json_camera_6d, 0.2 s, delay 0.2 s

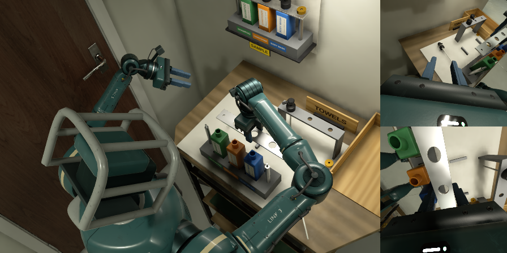R 205 21 1201, 20 56 80, 68 -67 30, 43. L -11 -166 1339, 92 21 34, 3 81 -59, 36. Base. Camera 1203, -20 -57 -80
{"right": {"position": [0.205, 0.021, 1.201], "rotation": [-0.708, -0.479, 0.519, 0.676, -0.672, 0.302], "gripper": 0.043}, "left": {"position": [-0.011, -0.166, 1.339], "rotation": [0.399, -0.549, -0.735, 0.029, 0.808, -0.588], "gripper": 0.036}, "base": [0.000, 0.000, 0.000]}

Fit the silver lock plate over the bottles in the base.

{"right": {"position": [0.141, 0.028, 1.182], "rotation": [-0.708, -0.479, 0.518, 0.677, -0.671, 0.304], "gripper": 0.033}, "left": {"position": [-0.012, -0.165, 1.339], "rotation": [0.399, -0.549, -0.735, 0.029, 0.809, -0.588], "gripper": 0.036}, "base": [0.000, 0.000, 0.000]}
